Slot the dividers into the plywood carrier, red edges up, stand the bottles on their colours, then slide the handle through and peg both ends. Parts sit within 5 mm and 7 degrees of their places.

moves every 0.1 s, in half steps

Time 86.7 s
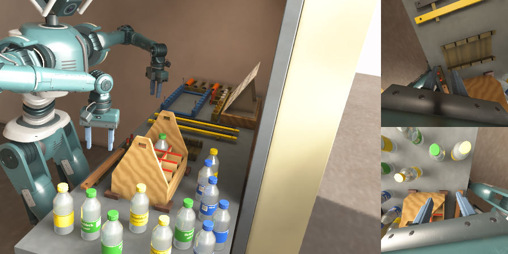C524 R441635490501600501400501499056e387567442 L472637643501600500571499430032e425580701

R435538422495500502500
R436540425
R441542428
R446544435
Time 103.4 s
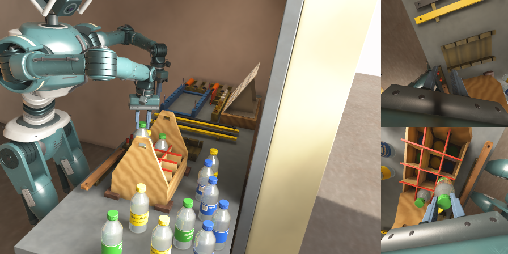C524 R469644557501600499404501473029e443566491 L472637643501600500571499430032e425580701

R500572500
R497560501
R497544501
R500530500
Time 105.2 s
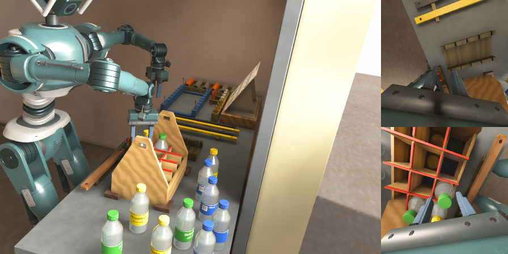C524 R469657557501600499404501473056e445574492 L472637643501600500571499430032e425580701

R505434491e490458488
R509420478e484452478
R519416460e478454465
R530422443
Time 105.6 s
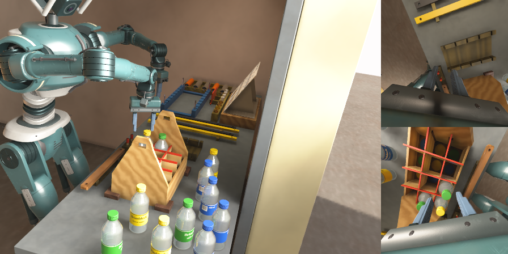C524 R471641552501600499404501473056e442565487 L472637643501600500571499430032e425580701

R537432431
R537444422
R536456415
R531468408
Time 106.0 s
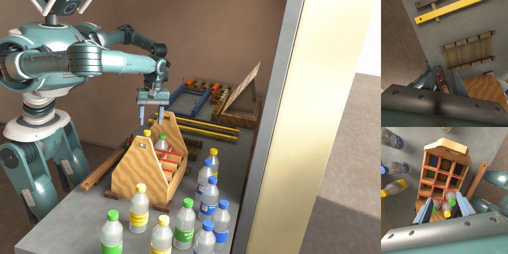C524 R479628536501600499404500473056e435561477 L472637643501600500571499430032e425580701

R525478402
R515492399
R507508397e457508448
R500520398e456512450
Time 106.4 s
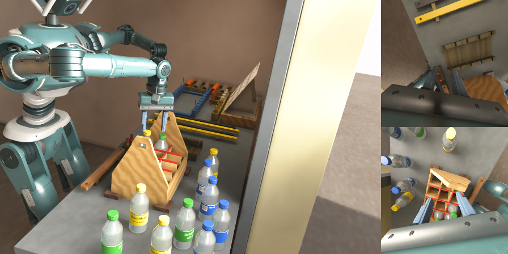C524 R482626514500600499404500473056e427562465 L472637643501600500571499430032e425580701

R494528400e456516451
R490538404
R486546407
R488554412
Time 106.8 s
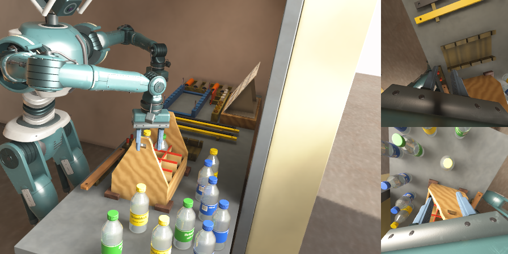C524 R480634493500600499404500473056e417566455 L472637643501600500571499430032e425580701

R490562420
R494562434
R498556453
R499546468
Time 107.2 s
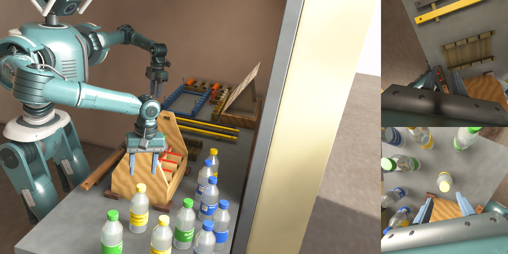C524 R479647478500600499404500473056e412573450 L472637643501600500571499430032e425580701

R500532482
R500518491
hold
hold
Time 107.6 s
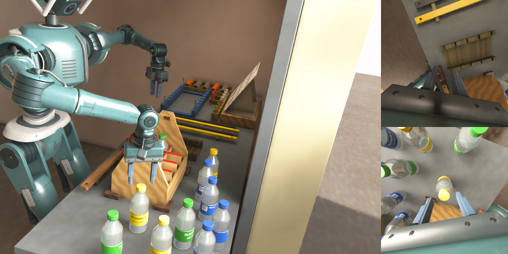C524 R478651476500600499404500473056e412575450 L472637643501600500571499430032e425580701

hold
hold
R502518501
R502536501e511510506
R500542500e507512504
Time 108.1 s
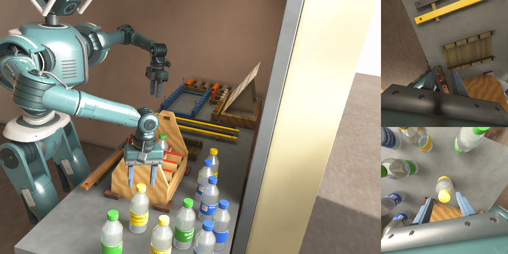C524 R479655476500600499404500473056e413576450 L472637643501600500571499430032e425580701

R500536500e507512504
R500522500
hold
R500502500
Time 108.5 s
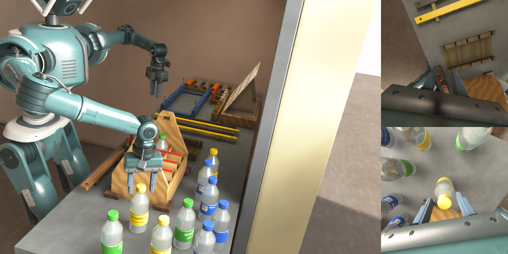C524 R479660476500600499404500473056e414578451 L472637643501600500571499430032e425580701

hold
R500500500500502500469
hold
hold
hold
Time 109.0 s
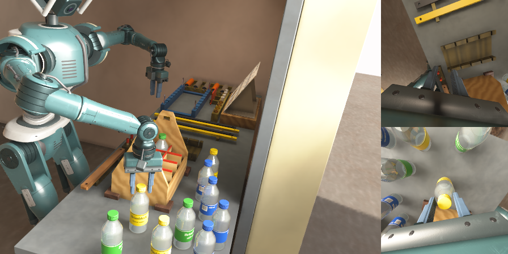C524 R479660476500600499404500473038e414578451 L472637643501600500571499430032e425580701

hold
hold
R500500500500498500493
hold
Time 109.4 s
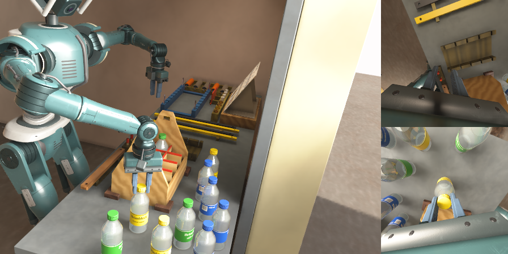C524 R479660476500600499404500473029e414578451 L472637643501600500571499430032e425580701

R500498500500500500500
R500486500500500500504
R504470502
R515444510
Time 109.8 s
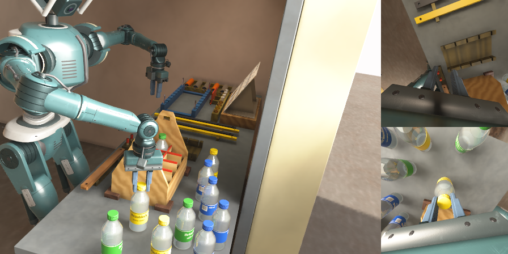C524 R479658476500600499404500473029e413577451 L472637643501600500571499430032e425580701

R530424520
R550420533
R565428544
R576438549
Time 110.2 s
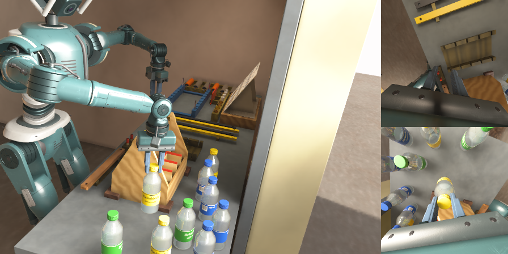C524 R489642482500600499404499473029e420572457 L472637643501600500571499430032e425580701

R578442553
R576446558
R571448563
R556450573
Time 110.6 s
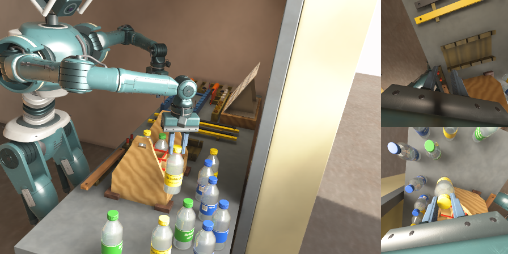C524 R505630495500600499404500473029e434569472 L472637643501600500571499430032e425580701

R536454585e538478570
R501464591e519472544
R467476591
R437490580
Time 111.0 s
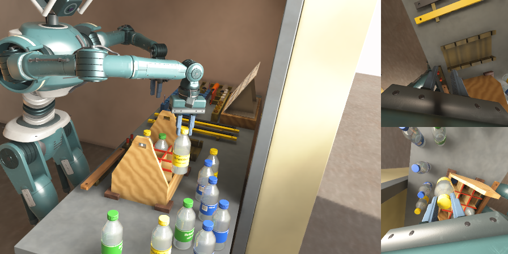C524 R508623512500600498404500473029e439564482 L472637643501600500571499430032e425580701

R421498571
R415506566
R417508562
R428510555
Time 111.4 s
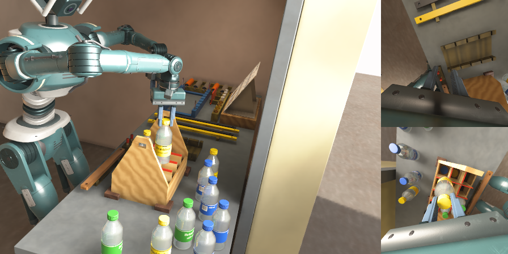C524 R490624529501600499404501473029e436561478 L472637643501600500571499430032e425580701

R444510545
R465510531
R483508520
R493504510
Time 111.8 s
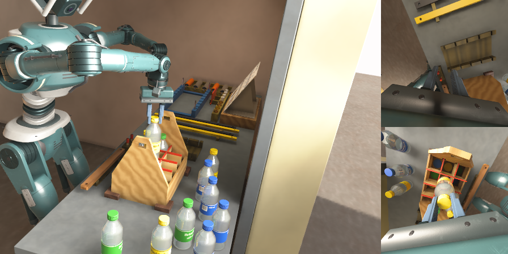C524 R482626536501600499404501473029e436560478 L472637643501600500571499430032e425580701

hold
hold
R500498500
R500500500
R500510500e501498503
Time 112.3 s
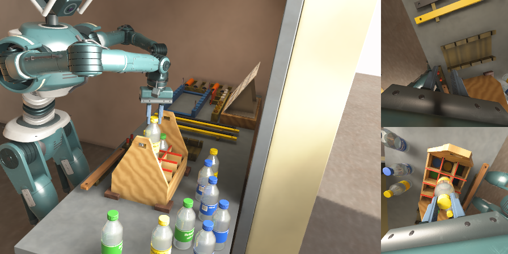C524 R481627537501600499404500473029e436560478 L472637643501600500571499430032e425580701

R500520500
R500530500
R500542500
R500558500
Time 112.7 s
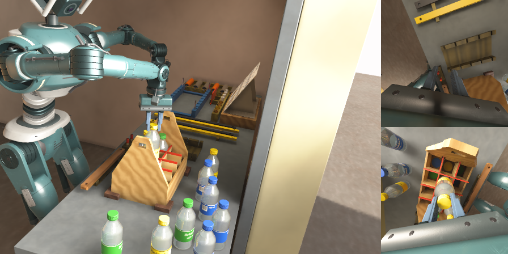C524 R481634537501600499404500473029e437563479 L472637643501600500571499430032e425580701

R499572502
R500578500
R500574500
R500560500
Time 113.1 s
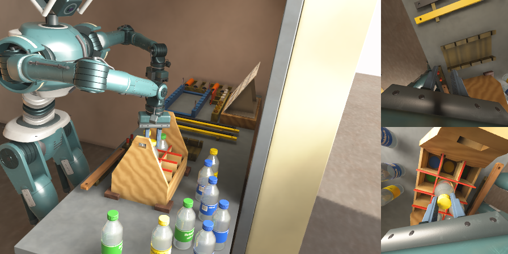C524 R481651537501600499404500473029e439572480 L472637643501600500571499430032e425580701

R499544502
R500530500
R500520500
R500508500
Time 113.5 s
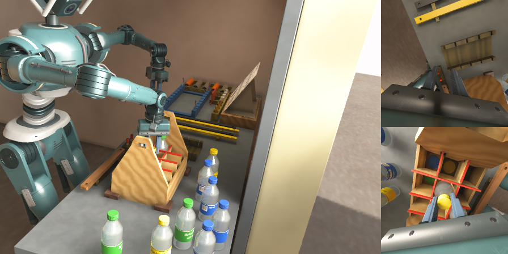C524 R481658537501600499404500473029e440576481 L472637643501600500571499430032e425580701

hold
hold
R498506499500500500527
hold
hold
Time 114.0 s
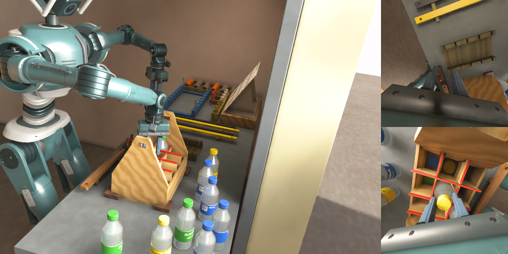C524 R481659537501600499404500473042e440576481 L472637643501600500571499430032e425580701

hold
hold
hold
R500498500
R502484501e499482502
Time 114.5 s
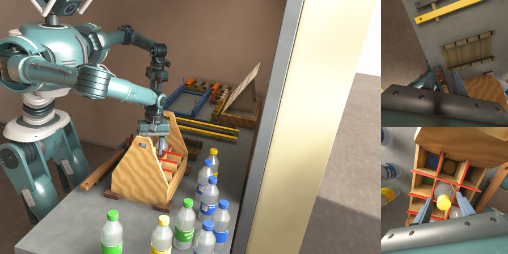C524 R481659537501600499404500473056e440576481 L472637643501600500571499430032e425580701

R502466501e496474498
R499442497498500499500
R493424487496500498500
R485414472496500500500
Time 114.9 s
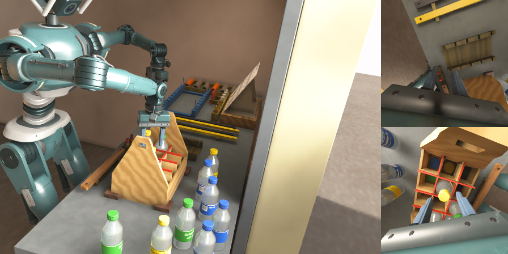C524 R481647536502600498404501473056e439569479 L472637643501600500571499430032e425580701

R476416456496500500500
R467422442496500500500
R462434430496502500500
R463450417496502500500e435470438
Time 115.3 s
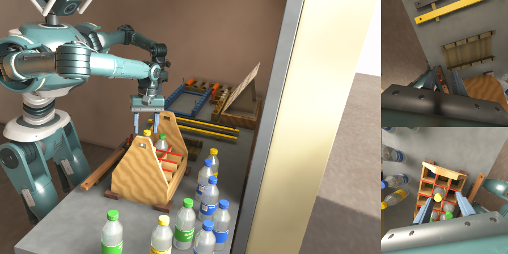C524 R474630524502600495404501473056e429560468 L472637643501600500571499430032e425580701

R467464408494500499500
R473482402494500499500
R477496397496500500500
R483510396496500500500
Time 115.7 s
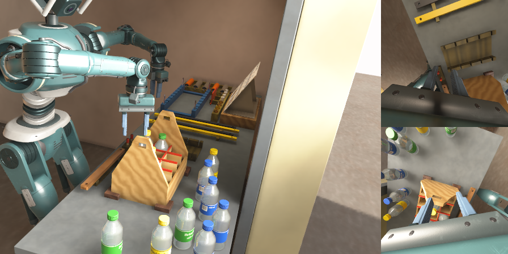C524 R468625503503600491404501473056e414559455 L472637643501600500571499430032e425580701

R487520396494500499500e442516460
R494528397494500499500
R497530399494500499500
R497538399494500499500
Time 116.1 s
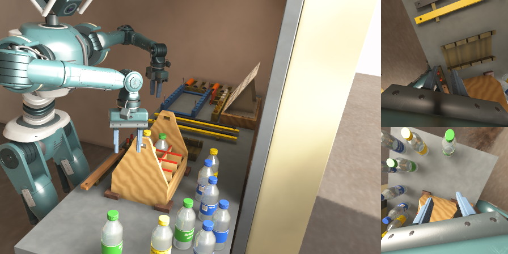C524 R466631481504599488404500473056e402564447 L472637643501600500571499430032e425580701

R498542402494500499500
R499544404494500499500
R499544404e473518488
R500544407496500498500
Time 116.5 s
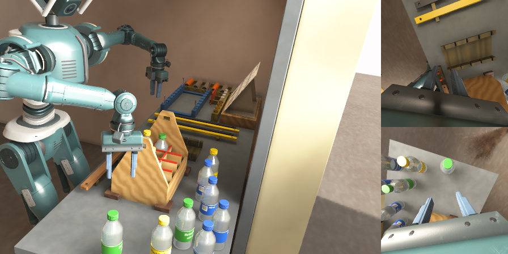C524 R465640459504599484404500473056e394569443 L472637643501600500571499430032e425580701

R499544411496500498500
R496542426
R495534441
R496524461
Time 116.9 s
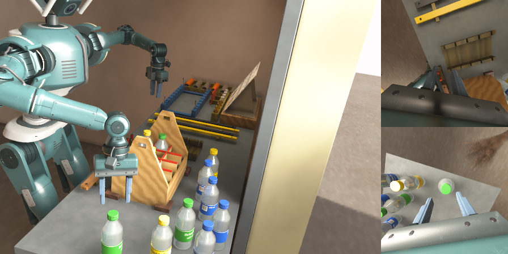C524 R464649443504598483404500473056e391573441 L472637643501600500571499430032e425580701

R498516478
R500508491
hold
R500500500
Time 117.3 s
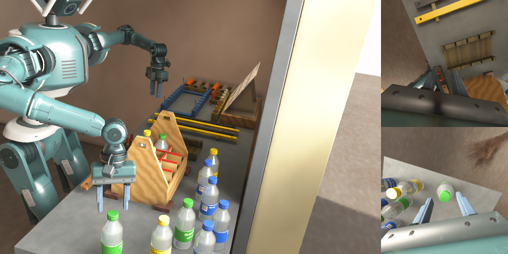C524 R464651440505598483404500473056e390574441 L472637643501600500571499430032e425580701

hold
R500502500
R500518500
R500534500
R500542500
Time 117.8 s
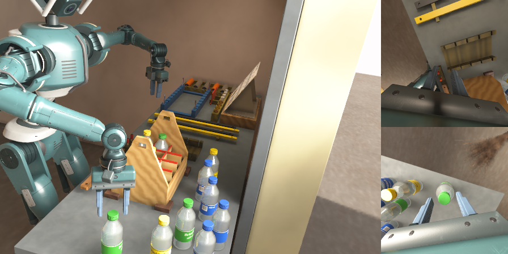C524 R464656440505598482404500473056e391575441 L472637643501600500571499430032e425580701

R502538501
R500522500
hold
hold
R500500500500500500469
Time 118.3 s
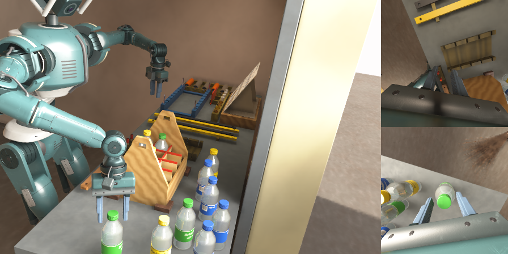C524 R464660440505598482404500473056e393577442 L472637643501600500571499430032e425580701

hold
hold
hold
hold
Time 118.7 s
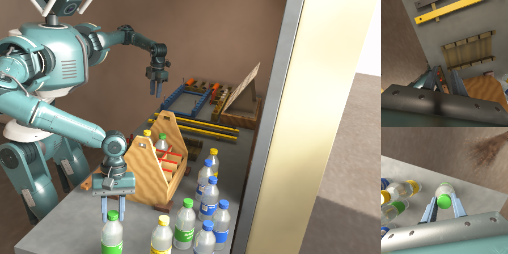C524 R464660440505598482404500473029e393577442 L472637643501600500571499430032e425580701

hold
R500500500500500500492
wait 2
R500500500500500500504
R500498500
R499486502
R499472506
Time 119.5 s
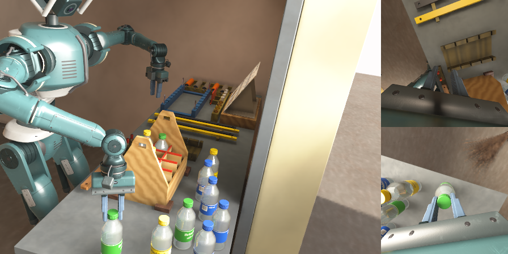C524 R464659440504598483404500473029e392577442 L472637643501600500571499430032e425580701

R492456532e489478499
R482444560
R475440582
R472444591
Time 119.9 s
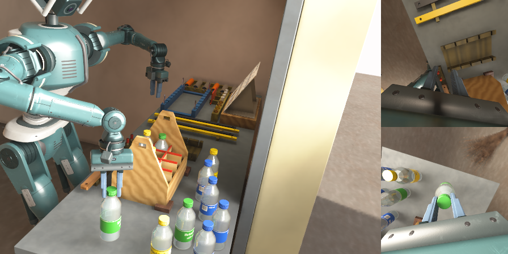C524 R460649451505598482404500473029e389573441 L472637643501600500571499430032e425580701

R471448593
R470450595
R472450596
R471452598e522472509
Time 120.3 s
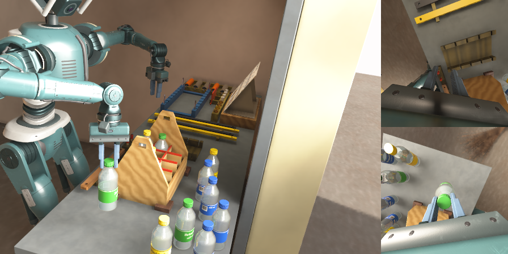C524 R453637474505598483404500473029e390569442 L472637643501600500571499430032e425580701

R471452598e532462517
R471452598
R471452598
R473452599
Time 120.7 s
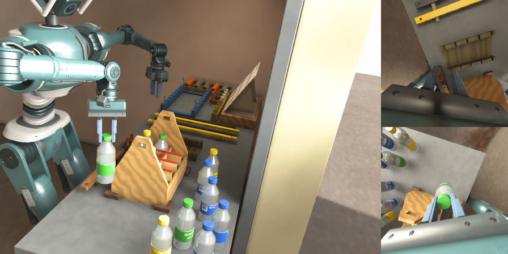C524 R448628493505598483404500473029e397561446 L472637643501600500571499430032e425580701

R476454601
R478454601
R484454603e565446562
R491456602e564446570
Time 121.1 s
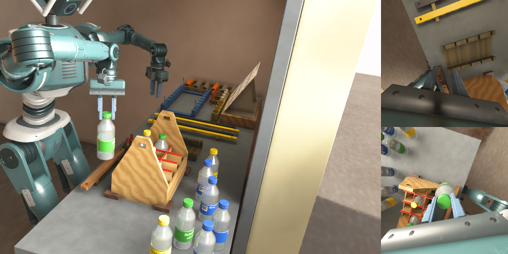C524 R443617517505598482404500473029e411551456 L472637643501600500571499430032e425580701

R516462594e564458575
R542476579e560476570
R567508536e545504544
R579538497e533528515
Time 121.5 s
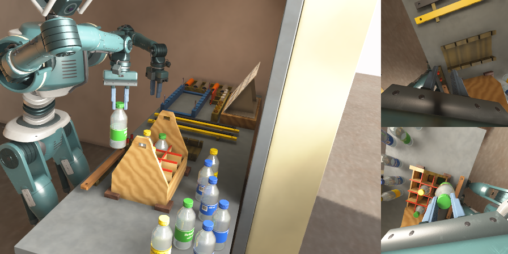C524 R453615529505598482404500473029e423546470 L472637643501600500571499430032e425580701

R565554480e524536501
R542558484500500500500e520532501
R520546492
R508528498
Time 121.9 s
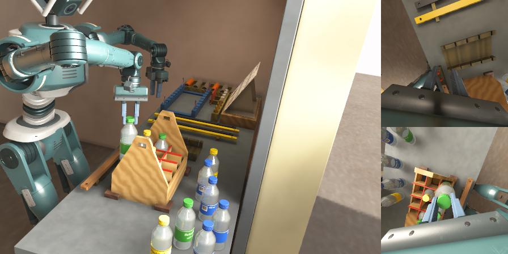C524 R461626526505598482404500473029e427553470 L472637643501600500571499430032e425580701

R501514498
hold
hold
hold
R500508496
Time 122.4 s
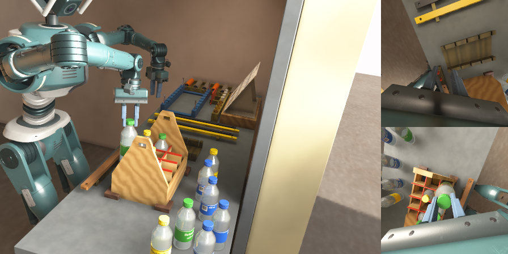C524 R461627526505598482404500473029e428554470 L472637643501600500571499430032e425580701

R500520491
R499532493
R497542496
R498558499
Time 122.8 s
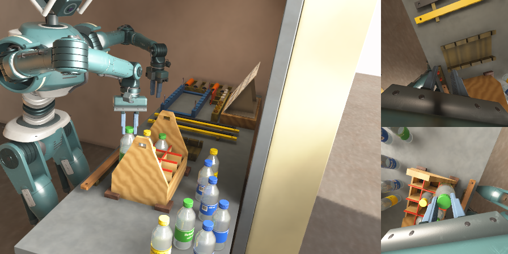C524 R461636525505598482404500473029e429557470 L472637643501600500571499430032e425580701

R499572502
R499576502
R500574500e518534509
R500560500
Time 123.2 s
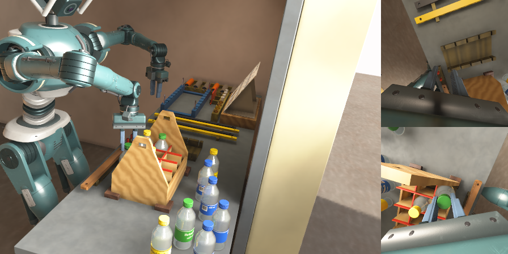C524 R461652525505598482404500473029e433566471 L472637643501600500571499430032e425580701

R499544502
R497530501
R498520499
R500508500
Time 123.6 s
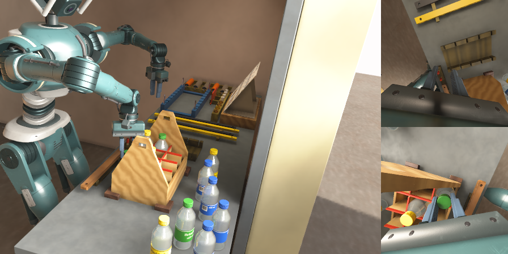C524 R461658525505598482404500473029e434570472 L472637643501600500571499430032e425580701

hold
hold
R501506498500500500527
hold
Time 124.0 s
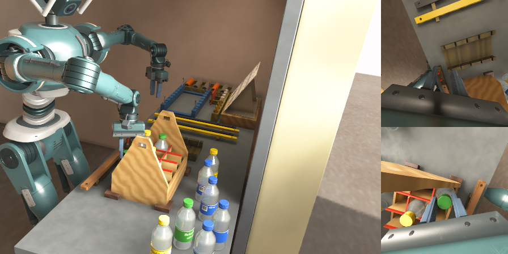C524 R461659525505598482404500473038e435570472 L472637643501600500571499430032e425580701

R500504500
hold
hold
hold
R500498500
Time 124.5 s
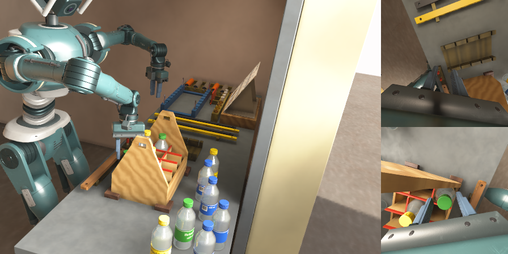C524 R461659525505598482404500473056e435570473 L472637643501600500571499430032e425580701

R500486500
R499468502
R500442500500496500500
R502422496500492500500
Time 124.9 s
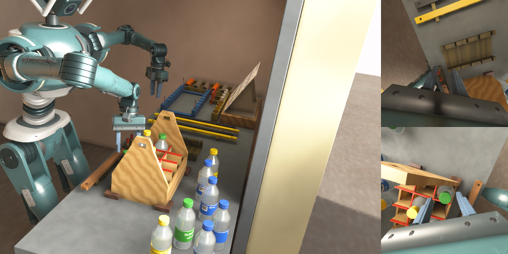C524 R461650525506598482404500471056e433566471 L472637643501600500571499430032e425580701

R507408488500490500500
R512404477500488500500e464446479
R521410461499486502500
R530422443499486502500
